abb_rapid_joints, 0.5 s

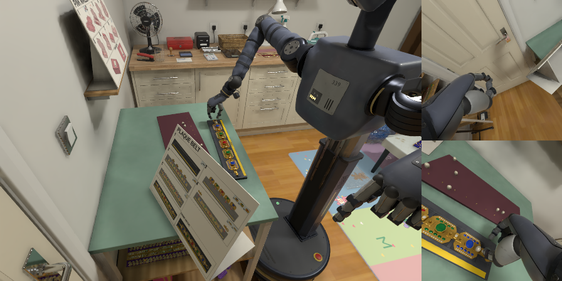R joints 41 105 -96 123 -2 -24 98, 308 -478 64, 0 -1 -100, 98 -17 0, 11, tips 15 29 124, 15 65 125, 7 44 71, -10 41 64, -22 40 57. L joints 69 95 -36 127 91 -84 34, 396 385 414, 0 0 -100, -100 0 0, 0, tips 33 -78 94, 28 -110 122, 5 -40 64, -10 -38 59, -22 -37 55. Torso joints 773. Base. Camera 729 474 718, -31 -72 -62, -93 37 3
T_ROB_R: MoveAbsJ [41.2,104.9,-95.5,122.5,-2.1,-23.9,98.4], vmax, fine, tool0;
T_ROB_R: g_MoveTo 10.8;
T_ROB_R: Set_thumb [15.1,28.7,124.0];
T_ROB_R: Set_index [15.5,65.0,125.3];
T_ROB_R: Set_middle [6.6,44.0,71.0];
T_ROB_R: Set_ring [-10.0,41.3,64.2];
T_ROB_R: Set_little [-21.6,39.6,57.3];
T_ROB_L: MoveAbsJ [68.7,95.2,-36.4,127.0,90.6,-83.6,33.9], vmax, fine, tool0;
T_ROB_L: g_MoveTo 0.0;
T_ROB_L: Set_thumb [32.7,-78.3,94.5];
T_ROB_L: Set_index [28.4,-109.7,121.5];
T_ROB_L: Set_middle [5.4,-40.0,64.3];
T_ROB_L: Set_ring [-9.8,-37.9,58.5];
T_ROB_L: Set_little [-22.2,-37.2,54.6];
Set_torso [773.3];
Set_base [0.0,0.0,0.0];

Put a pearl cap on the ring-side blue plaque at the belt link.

T_ROB_R: MoveAbsJ [26.4,95.1,-67.0,103.7,41.7,-19.6,58.5], vmax, fine, tool0;
T_ROB_R: g_MoveTo 10.5;
T_ROB_R: Set_thumb [15.2,28.4,124.0];
T_ROB_R: Set_index [15.4,65.3,125.2];
T_ROB_R: Set_middle [6.6,43.9,74.5];
T_ROB_R: Set_ring [-10.0,40.4,65.6];
T_ROB_R: Set_little [-21.6,39.6,59.3];
T_ROB_L: MoveAbsJ [68.7,95.4,-36.5,127.0,90.7,-83.4,33.8], vmax, fine, tool0;
T_ROB_L: Set_thumb [33.1,-77.8,94.5];
T_ROB_L: Set_index [28.3,-108.9,121.6];
T_ROB_L: Set_middle [5.7,-40.0,64.6];
T_ROB_L: Set_ring [-9.9,-38.0,58.5];
T_ROB_L: Set_little [-21.7,-37.3,55.4];
Set_base [-0.1,-0.1,0.0];
